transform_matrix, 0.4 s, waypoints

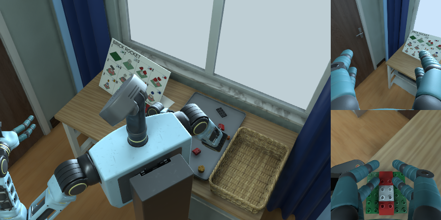R 394 -102 57, 20 58 -79, 95 -32 0, 22, tips 19 -19 131, 19 19 131, -19 19 132, -19 -20 131. L 347 341 512, 87 -40 -27, -43 -90 -6, 112, tips 19 66 131, 19 -66 131, -19 -66 131, -19 66 131. Base. Camera -564 265 1467, 55 -33 -76, -51 -86 0
right matrix: 0.247 0.949 0.197 0.394 0.748 -0.316 0.583 -0.102 0.616 0.003 -0.788 0.057; gripper: 0.022; thumb: 0.019 -0.019 0.131; index: 0.019 0.019 0.131; middle: -0.019 0.019 0.132; ring: -0.019 -0.020 0.131
left matrix: 0.221 -0.432 0.874 0.347 -0.167 -0.900 -0.403 0.341 0.961 -0.057 -0.271 0.512; gripper: 0.112; thumb: 0.019 0.066 0.131; index: 0.019 -0.066 0.131; middle: -0.019 -0.066 0.131; ring: -0.019 0.066 0.131
base: 0.000 0.000 0.000

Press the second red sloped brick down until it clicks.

right matrix: 0.247 0.949 0.195 0.393 0.748 -0.314 0.585 -0.104 0.617 0.001 -0.787 0.063; gripper: 0.005; thumb: 0.019 -0.011 0.130; index: 0.019 0.011 0.131; middle: -0.019 0.011 0.131; ring: -0.019 -0.011 0.131
left matrix: 0.220 -0.432 0.875 0.347 -0.168 -0.900 -0.402 0.341 0.961 -0.059 -0.270 0.512
